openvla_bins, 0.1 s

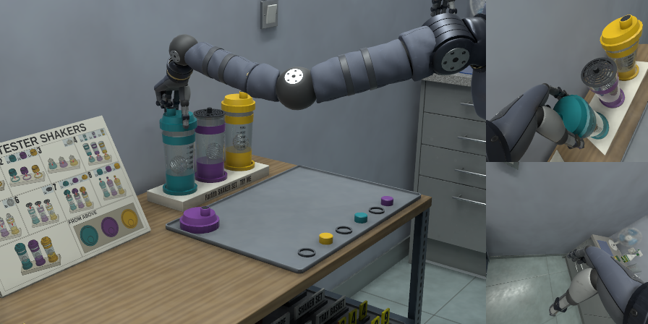R 571 -417 2184, 0 95 31, -22 -31 93, 96, tips 15 -12 123, 21 106 124, 4 106 125, -13 107 122, -28 104 102. L -166 -111 1977, 0 95 31, 40 28 -87, 90, tips 17 6 124, 24 -99 126, 6 -99 125, -10 -42 60, -22 -40 54. Base. Camera 738, 0 -95 -31

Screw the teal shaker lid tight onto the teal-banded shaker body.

128 128 128 128 128 128 255 128 128 128 128 128 128 128 128 128 128 128 128 128 128 128 128 126 128 128 137 131 199 129 138 128 128 125 127 127 124 127 128 128 128 127 129 128 128 128 128
